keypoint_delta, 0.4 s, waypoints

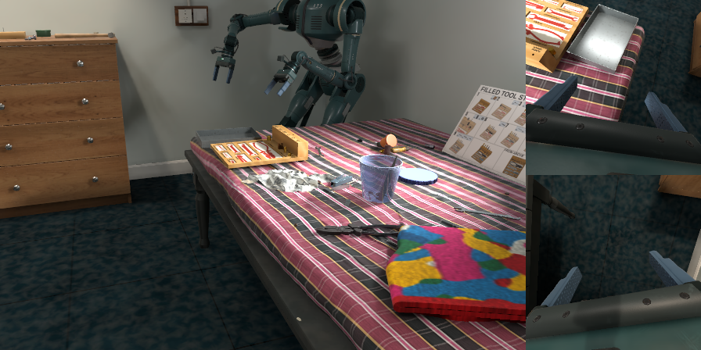R -224 397 2585, -25 94 -22, -67 0 75, 110. L 48 395 2199, -59 71 -39, -47 10 88, 110. Base. Camera 575, 0 34 94, 100 0 0

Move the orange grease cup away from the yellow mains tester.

L527503480499499485524508499 B500500500
